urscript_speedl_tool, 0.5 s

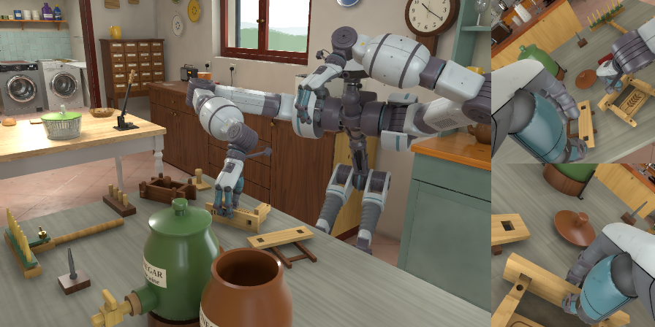R -43 565 1158, 2 100 -3, -50 -2 -87, 6, tips 22 43 153, 30 69 155, 6 70 154. L 213 265 1236, 0 100 -1, 76 0 65, 34, tips 22 -31 153, 30 -85 155, 6 -85 154. Base. Camera 619, 0 33 95, 100 -1 0

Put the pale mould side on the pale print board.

speedl(in_tool([-0.002, -0.049, 0.002, -0.02, 0.00, 0.00]), a=5) # right
rq_move(255) # right
set_thumb([0.000, 0.000, 0.000]) # right
set_index([0.000, 0.000, 0.000]) # right
set_middle([0.000, 0.000, 0.000]) # right
speedl(in_tool([0.000, 0.000, 0.000, 0.00, 0.00, 0.00]), a=5) # left
rq_move(182) # left
set_thumb([0.000, 0.000, 0.000]) # left
set_index([0.000, 0.000, 0.000]) # left
set_middle([0.000, 0.000, 0.000]) # left
set_base([0.000, 0.000, 0.000])
